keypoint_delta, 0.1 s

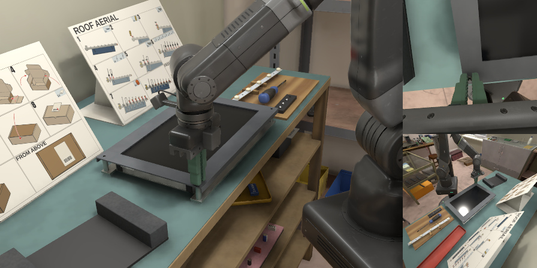R -26 488 746, 0 100 0, 52 0 86, 7. Base. Camera 549, -2 47 88, 100 4 0

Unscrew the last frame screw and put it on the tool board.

R500500500511501504489501497 B500500500
